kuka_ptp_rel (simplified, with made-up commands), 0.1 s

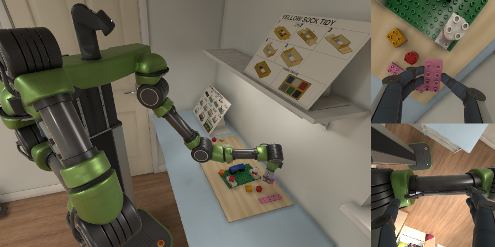R joints 3 79 131 2 110 -2, 248 -232 1394, 0 0 -100, 100 0 0, 126, tips 0 -75 146, 12 74 147, -12 74 147. L joints 30 33 69 -34 -82 -121, 586 579 856, 1 -1 -100, 0 100 -1, 25, tips 0 20 144, 12 -22 147, -12 -22 146. Torso joints 595. Base. Camera 726 -324 1699, -54 65 -54, 76 65 2

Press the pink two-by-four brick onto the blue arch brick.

L: PTP_REL {A1 0.28, A2 0.70, A3 -0.34, A4 -1.06, A5 -6.09, A6 7.62}
L: GRIP(10.7)
